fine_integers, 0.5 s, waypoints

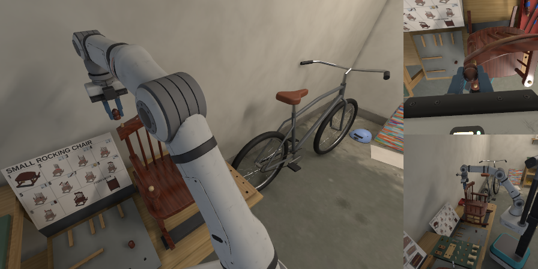R 592 321 557, 0 0 -100, 40 -92 0, 23. Base. Camera 7 132 907, 75 -16 -64, -20 -98 0
59172,32129,55668,-30752,-6399,-15,2349,0,0,0

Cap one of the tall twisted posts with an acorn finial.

59108,31354,54250,-30780,-6407,0,68,-8,0,2
